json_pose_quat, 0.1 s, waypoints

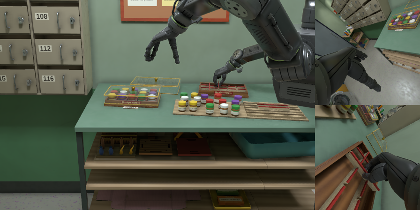R 548 -581 46, 15 -19 -97, 89 45 5, 0, tips 13 34 104, 19 46 105, 4 44 105, -8 36 47, -18 35 43. L 462 235 349, 0 0 -100, -100 0 0, 81, tips 13 10 103, 18 -89 104, 3 -90 105, -11 -90 102, -24 -88 86. Base. Camera -62 1192 581, 47 -82 -34, -87 -50 1
{"right": {"position": [0.548, -0.581, 0.046], "rotation": [0.113, 0.523, 0.844, -0.042], "gripper": 0.000, "thumb": [0.013, 0.034, 0.104], "index": [0.019, 0.046, 0.105], "middle": [0.004, 0.044, 0.105], "ring": [-0.008, 0.036, 0.047], "little": [-0.018, 0.035, 0.043]}, "left": {"position": [0.462, 0.235, 0.349], "rotation": [0.001, 0.707, -0.707, -0.001], "gripper": 0.081, "thumb": [0.013, 0.010, 0.103], "index": [0.018, -0.089, 0.104], "middle": [0.003, -0.090, 0.105], "ring": [-0.011, -0.090, 0.102], "little": [-0.024, -0.088, 0.086]}, "base": [0.000, 0.000, 0.000]}

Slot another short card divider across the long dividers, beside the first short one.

{"right": {"position": [0.548, -0.581, 0.039], "rotation": [0.110, 0.527, 0.842, -0.041], "gripper": 0.001, "thumb": [0.016, 0.063, 0.088], "index": [0.017, 0.032, 0.098], "middle": [0.004, 0.029, 0.096], "ring": [-0.009, 0.035, 0.047], "little": [-0.018, 0.034, 0.043]}, "left": {"rotation": [0.000, 0.707, -0.707, 0.000]}}
